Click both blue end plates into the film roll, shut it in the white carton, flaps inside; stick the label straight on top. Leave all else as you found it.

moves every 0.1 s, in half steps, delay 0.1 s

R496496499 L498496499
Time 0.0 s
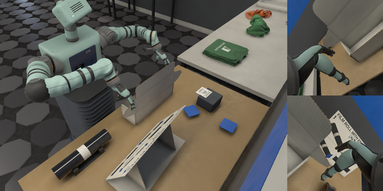C544 R475667414500600500579500438080t513490603i518589604m503590605e400615380 L528683517500600500421500562080t513510603i518411604m503411605e483658599

R490486491
R478468476
R466450462 L496496501
R459436451
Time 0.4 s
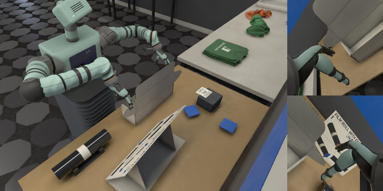C544 R471661409500600500579500438080t513490603i518589604m503590605e393612378 L528683517500600500421500562080t513510603i518411604m503411605e483658599

R456430446
R456430446 L499494502
R466446460 L510488507
R481470479 L522482515
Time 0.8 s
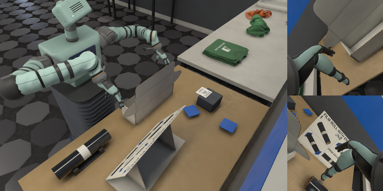C544 R463648399500600500579500438080t513490603i518589604m503590605e379607376 L529682518500600500421500562080t513510603i518411604m503411605e483657599

R492486491 L521484515
L508490507
hold
hold
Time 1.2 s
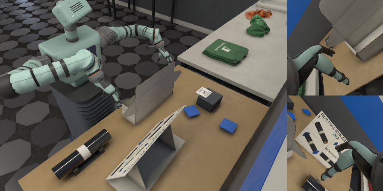C544 R462646398500600500579500438080t513490603i518589604m503590605e377606376 L532681520500600500421500562080t513510603i518411604m503411605e483656599

hold
hold
hold
R496496501 L496494501
hold
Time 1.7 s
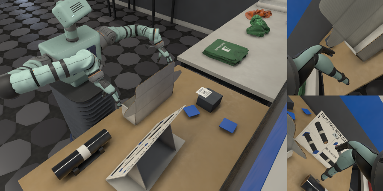C544 R462646398500600500579500438080t513490603i518589604m503590605e377606376 L532680520500600500421500562080t513510603i518411604m503411605e483656599

R496496501 L496496501
hold
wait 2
R501498504503500499500
R504496514509500497500
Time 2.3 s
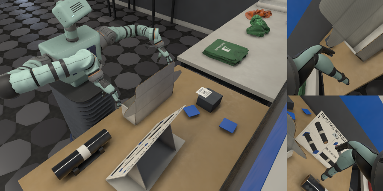C544 R462646398500600501579500438080t513490603i518589604m503590605e377606376 L532680520500600500421500562080t513510603i518411604m503411605e483656599

R511494526519502493500e508502500
R519492539528504490500e511496504
R525486554539506489500e519496506
R530480570550508488500e520498504
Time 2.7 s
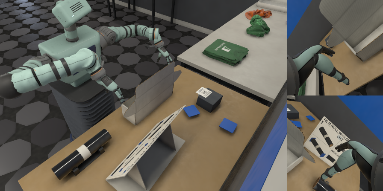C544 R467644408506597522577509437080t513490603i518589604m503590605e380606377 L531680520500600500421500562080t513510603i518411604m503411605e483656599

R535472582560512487500e522498505
R538458594571514489500e529500507
R541440603583518490500e529500507
R544422608596524494500e532498510
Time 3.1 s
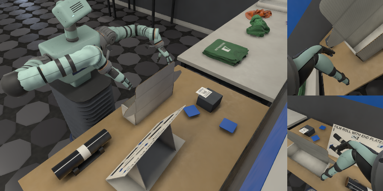C544 R477635430518573566572536440080t513490603i518589604m503590605e386605379 L532680520500600500421500562080t513510603i518411604m503411605e483656599

R544402606607528500500e534496513
R546384596617530507500e534498513
R546366579626532514500e536500513
R550356555633534523500e539500516
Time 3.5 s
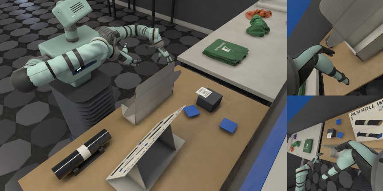C544 R488608452537500593557579477080t513490603i518589604m503590605e394603382 L532680520500600500421500562080t513510603i518411604m503411605e483656599

R554352529640532533500e540500519
R558360501646530541500e538498520
R562376477651528547500e539498523
R564402457652524550500
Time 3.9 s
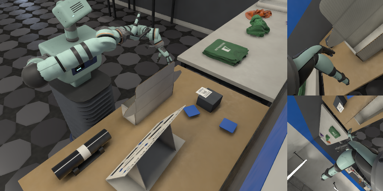C544 R503576452566437540534573559080t513490603i518589604m503590605e402601387 L532680520500600500421500562080t513510603i518411604m503411605e483656599

R564432442652522551500
R562462436648520555500
R554494439645520553500
R548522448639522552500
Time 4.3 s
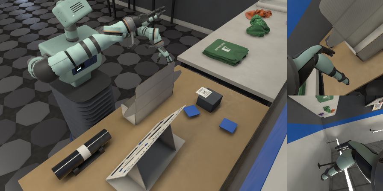C544 R518568437589470466533490594080t513490603i518589604m503590605e410600393 L532680520500600500421500562080t513510603i518411604m503411605e483656599

R538544459631522549500e536498532
R527560475623524549500e530494532
R514568490611526547500e532496533
R503570503600528544500e527500529
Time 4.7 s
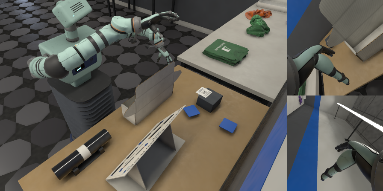C544 R526584430579544457561437547080t513490603i518589604m503590605e417600400 L532680520500600500421500562080t513510603i518411604m503411605e483656599

R494566513588528540500e525498529
R488560519576526538500
R485554522562524536500
R482544524551522533500
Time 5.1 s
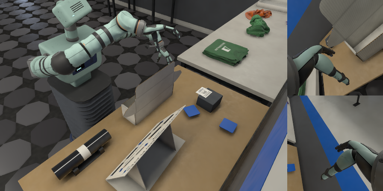C544 R523600435553583482584446495080t513490603i518589604m503590605e421600405 L532680520500600500421500562080t513510603i518411604m503411605e483656599

R481534521540520527500
R481524519529516520500
R485516514521510515500
R489508507512506510500
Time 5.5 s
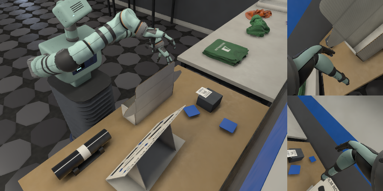C544 R520607440537593499589464473080t513490603i518589604m503590605e423599408 L532680520500600500421500562080t513510603i518411604m503411605e483656599

R493502502
hold
R496496499500500500500
hold
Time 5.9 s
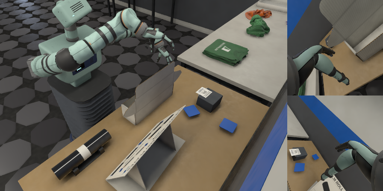C544 R519607440535594500590466471080t513490603i518589604m503590605e423599408 L532680520500600500421500562080t513510603i518411604m503411605e483656599

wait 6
Rt500496499i500505498m500502499
Rt500489494i500512493m500509495
Rt499484490i500516490m500514491
Rt499484488i500516488m500516489
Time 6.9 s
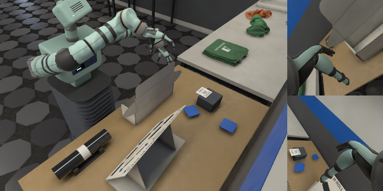C544 R519607440535594500590466471080t512480599i518598600m503597601e423599408 L532680520500600500421500562080t513510603i518411604m503411605e483656599

Rt499489490i500513489m500513490
Ri500509491
Rt501497497i500503496
Rm500502499
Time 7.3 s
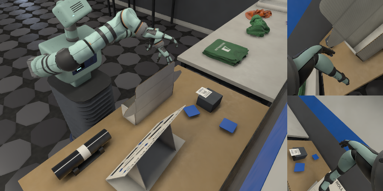C544 R519607440535594500590466471080t512470589i518611589m503610591e423599408 L532680520500600500421500562080t513510603i518411604m503411605e483656599

R496498499 L498498499
R496510499e509524497 L498508499e503490505
R499526497502500501500e517546493 L498524499e501486509
R501542496e520560489 L499538497502500501500e503500505
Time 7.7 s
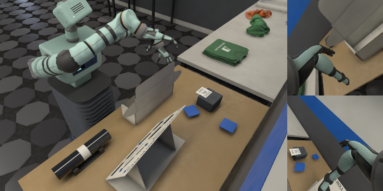C544 R519611440535594501590467471080t513469589i518610590m503611591e425604407 L532684520500600500421500562080t513510603i518411604m503411605e483654600

R501548496e521562486 L499548497e501516503
R499550497e517560484 L498550499e499524502
R496544501500500500500e516552488 L496542499e501528503
R496540501e518554489 L496540501e503540499
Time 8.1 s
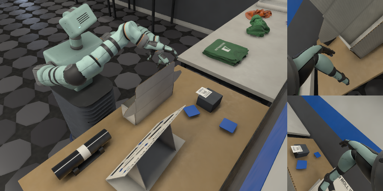C544 R520623439535594501590467471080t513469589i518610590m503611591e428617403 L532695519499600501421499562080t513510603i518411604m503411605e483659601

R496538501e518554489 L497538501e503546497
R496538501e518552489 L498536499e503546497
R496534501e516546490 L496534499e503542497
R494530500e516546490 L496532501e501542498
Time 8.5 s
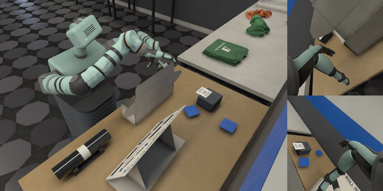C544 R521632439535594501590467471080t513469589i518610590m503611591e432628400 L532705519499600501421499562080t513510603i518411604m503411605e483670601

R491524501e515542492 L496528501e503536497
R492516504498500499500e513532498 L496518501e503534499
R492506504e512524502 L496506501498500499500e500526500
R492494504 L497496501e500506500
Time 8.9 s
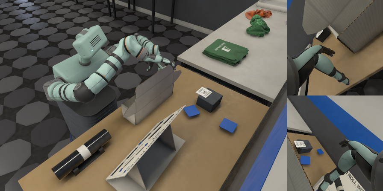C544 R520637440535594500590467471080t513469589i518610590m503611591e434636399 L532710520500600500421500562080t513510603i518411604m503411605e482678601

hold
hold
hold
hold
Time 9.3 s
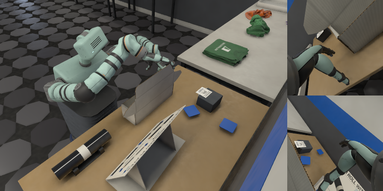C544 R519636440535594500590467471080t513469589i518610590m503611591e434635399 L531709520500600500421500562080t513510603i518411604m503411605e482677601

B502498503
B509491512
R497498497501500498500 B519482524
B529475535
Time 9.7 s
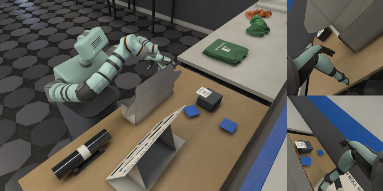C544 R522636441535594501591466475080t513469589i518610590m503611591e439635395 L531709521500600499419500559080t513510603i518411604m503411605e479677598

L499498491 B537468544
B542463551
B544462555
B544462555
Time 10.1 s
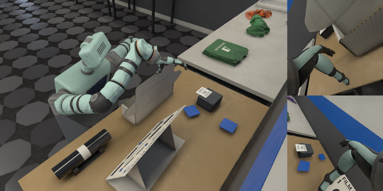C544 R536636437535594507593466488080t513469589i518610590m503611591e460636381 L533709518500600500411500546080t513510603i518411604m503411605e469677588

R494496505 B542464551
B537468545
B530474537
B520481526
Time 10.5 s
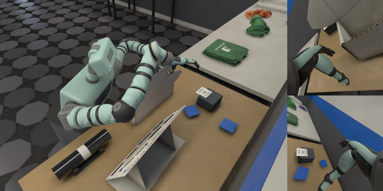C544 R549637437533594512594467502080t513469589i518610590m503611591e481635371 L534709516500600500405500533080t513510603i518411604m503411605e460678578

B510490514
hold
hold
hold
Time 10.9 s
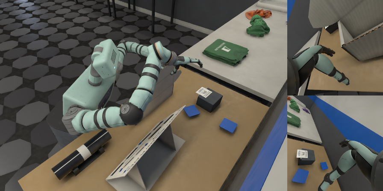C544 R550636439533593513594466504080t513469589i518610590m503611591e485635370 L533709518500600500405500530080t513510603i518411604m503411605e459678576

hold
hold
hold
hold
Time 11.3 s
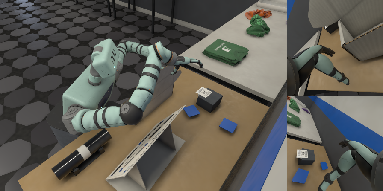C544 R551636438533594513594466504080t513469589i518610590m503611591e485635370 L534709517500600500405500530080t513510603i518411604m503411605e459678576

hold
hold
R499502497m500499501
R506524502494496505500t500506505i500494505m500493505
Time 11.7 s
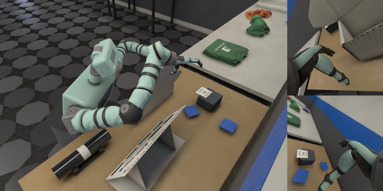C544 R550637438533594513594466504080t513469589i518610590m503611591e485636370 L534709517500600500405500530080t513510603i518411604m503411605e459678576

R515552507486494510500t500510509i500489509m500488509
R524576510481492513500t500511509i500489509m500487509
R529590513481490515500t500508506i500494504m500495504
R532594512481490513500t500505503i500495503m500496503
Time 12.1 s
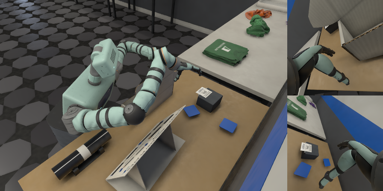C544 R556653440523597502596477514080t513479598i518599598m503598600e489642374 L534709517500600500405500530080t513510603i518411604m503411605e459678576

R530594511482490511500t500502501i500498501m500499500
R529594513482490511500t500501499i500491504m500494502
R530594511482490509500t500494496i500498501m500499500
R529594513484490510500t500499500
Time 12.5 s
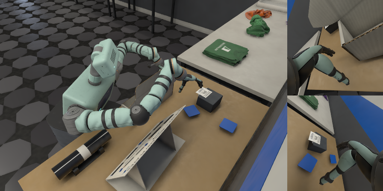C544 R563675443514598490596489524080t513481598i518593601m503595602e493653382 L534709517500600500405500530080t513510603i518411604m503411605e459678576

R529596513485490508500t500508503i500497501m500498500
R526596512486490506500t501524508i500486504m500492502
R524594510486492504500t500502501i500502500m500501501
R518578508489494503500t500505501i500498501m500499501
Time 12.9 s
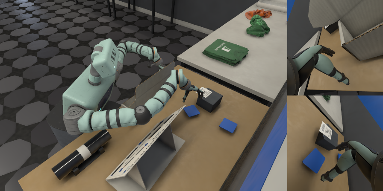C544 R570697445509597479595498532080t513493603i518587604m503592603e494664391 L534709517500600500405500530080t513510603i518411604m503411605e459677576

R511556505493494502500t500489496i500509497m500505499
R504528501
hold
Rt500497499
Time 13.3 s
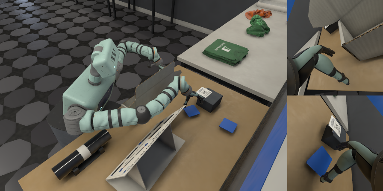C544 R572706446508597476594500534080t513483600i518595601m503596602e494668395 L534709517500600500405500530080t513510603i518411604m503411605e459677576

hold
R498498499
R499512497
R497526495498498499500
R495534494
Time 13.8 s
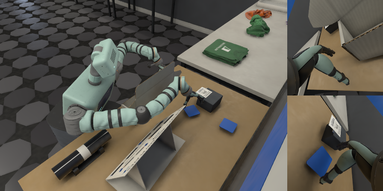C544 R572708446509597476594500534080t513483600i518596601m503596602e494669395 L534709517500600500405500530080t513510603i518411604m503411605e459678576

R497540497
R497542497
R497538497e499516504
R496522499
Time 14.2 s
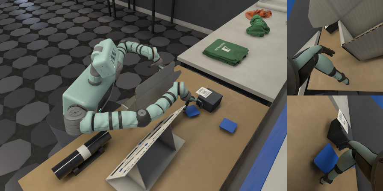C544 R572717446509597475594500535080t513483600i518596601m503596602e494674394 L534709517500600500405500530080t513510603i518411604m503411605e459678576

hold
hold
Rt500503502i500496502m500497502
Rt500505503i500494503m500495503
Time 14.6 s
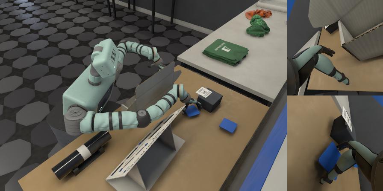C544 R572719446509597475594500535080t513483600i518595601m503596602e494674394 L534709517500600500405500530080t513510603i518411604m503411605e459678576

Rm500494503
Rt500506503i500495503m500494502
Rt500507502i500496502m500494501
Rt500506502
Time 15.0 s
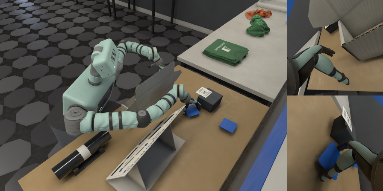C544 R572719446509597475594500535080t513490603i518589604m503589605e494674394 L534709517500600500405500530080t513510603i518411604m503411605e459678576

Ri500497501m500495500
Rt500497499i500501500m500495500
Rm500495500
Rm500495500
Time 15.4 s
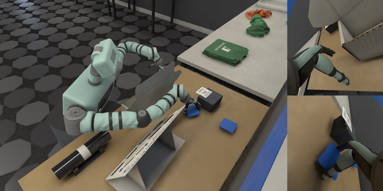C544 R572719446509597475594500535080t513489603i518589604m503583605e494674394 L534709517500600500405500530080t513510603i518411604m503411605e459678576

Rm500495500
Rm500495500
Rt500508502i500498500m500499500
Rt500513503i500496501
Rt500517504i500494502m500498500
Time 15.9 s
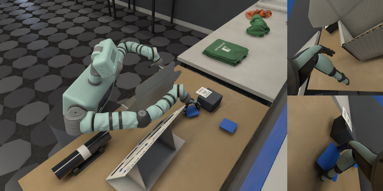C544 R572719446509597475594500535080t513489603i517587605m504580605e494674394 L534709517500600500405500530080t513510603i518411604m503411605e459678576

Rt500517503i500494502m500496500
Rt500515503m500495500
hold
hold
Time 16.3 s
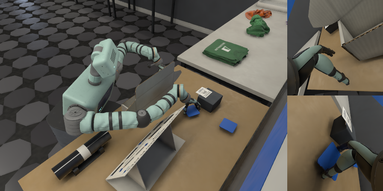C544 R572719446509597475594500535078t513492604i517586605m504580605e494674394 L534709517500600500405500530080t513510603i518411604m503411605e459678576

R496468499
R496436499503500499500 L498494499
R493414496506502500500 L498482506495500494500
R488400492512504502500 L501468511491502489500
